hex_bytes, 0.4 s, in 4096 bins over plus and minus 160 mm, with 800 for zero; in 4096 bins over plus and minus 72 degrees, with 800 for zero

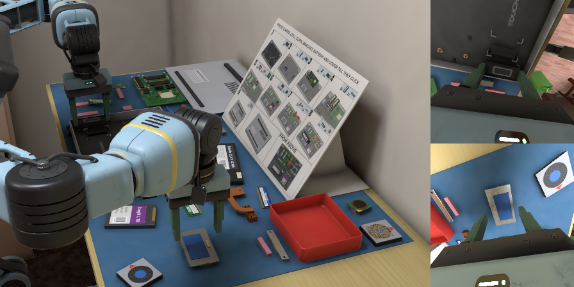R -28 682 867, 0 100 0, -96 1 -29, 68. L -311 695 1334, 0 100 0, -94 0 -35, 69. Base. Camera 734, 0 50 87, 100 -1 0

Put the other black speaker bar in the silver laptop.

80080080080080080061E80180186980080080075C800800800
